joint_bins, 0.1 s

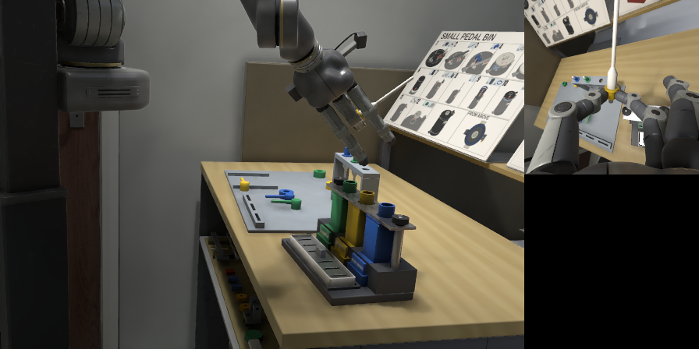R joints 95 31 22 118 54 53 -25, 395 -442 1095, 80 5 -59, -29 -84 -47, 9, tips 0 -17 175, 30 95 176, 0 15 177, -30 102 174. Torso joints 866. Base. Camera -450 -1146 1234, 64 73 -24, 76 -65 6

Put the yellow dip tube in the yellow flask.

129 131 123 126 130 140 151 0 128 128 128 128 128 128 128 128 128 128 128 128 128 128 128 128
